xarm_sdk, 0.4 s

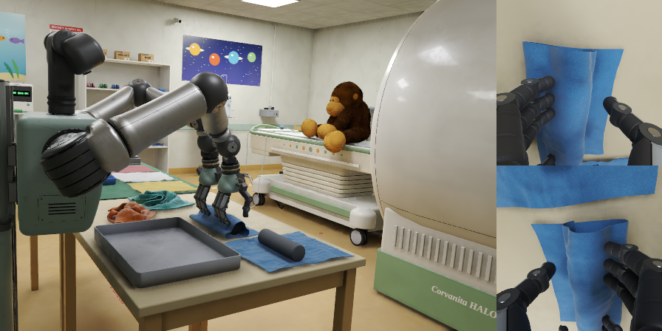R 574 88 862, 16 3 -99, -98 -12 -16, 60, tips 0 -39 145, 23 38 146, 0 38 147, -23 38 146. L 557 227 859, 16 2 -99, 98 12 16, 61, tips 0 40 145, 23 -38 147, 0 -38 146, -23 -38 147. Base. Camera 14 -1173 1233, 42 89 -15, 91 -42 5
right.set_servo_cartesian([573.6, 87.7, 861.8, -170.6, 0.3, -82.7])
right.set_gripper_position(404)
right.move_thumb(0.0, -39.2, 145.1)
right.move_index(23.0, 38.5, 146.4)
right.move_middle(0.0, 38.4, 146.5)
right.move_ring(-23.0, 38.4, 146.5)
left.set_servo_cartesian([556.8, 226.7, 858.7, 170.9, -0.2, 97.2])
left.set_gripper_position(408)
left.move_thumb(0.0, 39.8, 145.1)
left.move_index(23.0, -38.2, 146.9)
left.move_middle(0.0, -38.5, 146.5)
left.move_ring(-23.0, -38.4, 146.8)
base.move(0.0, 0.0, 0.0)

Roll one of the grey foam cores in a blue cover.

right.set_servo_cartesian([582.2, 87.9, 874.2, -159.8, 0.6, -82.7])
right.set_gripper_position(403)
right.move_thumb(0.0, -38.8, 145.2)
right.move_index(23.0, 38.6, 146.1)
right.move_middle(0.0, 38.8, 147.1)
right.move_ring(-23.0, 38.4, 146.4)
left.set_servo_cartesian([564.6, 228.0, 870.2, 160.1, -0.3, 97.3])
left.set_gripper_position(405)
left.move_thumb(0.0, 39.5, 145.6)
left.move_index(23.0, -38.1, 147.0)
left.move_middle(0.0, -39.2, 146.1)
left.move_ring(-23.0, -38.9, 146.7)
